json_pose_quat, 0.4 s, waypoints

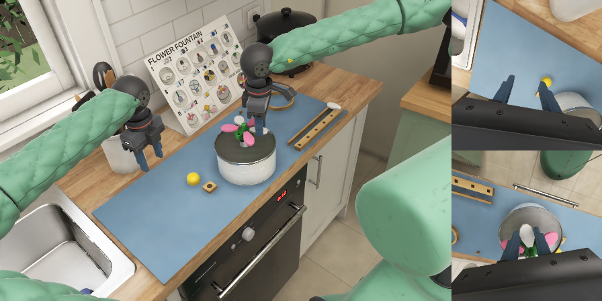R 644 -31 166, 1 0 -100, -78 63 -1, 29. L 685 281 160, -1 0 -100, 56 -83 0, 50. Camera -57 337 799, 70 -26 -67, -42 -90 -10
{"right": {"position": [0.644, -0.031, 0.166], "rotation": [0.002, -0.430, 0.903, -0.003], "gripper": 0.029}, "left": {"position": [0.685, 0.281, 0.160], "rotation": [0.001, -0.956, -0.294, 0.002], "gripper": 0.050}}

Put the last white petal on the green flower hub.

{"right": {"position": [0.644, -0.031, 0.168], "gripper": 0.044}, "left": {"position": [0.686, 0.281, 0.160]}}
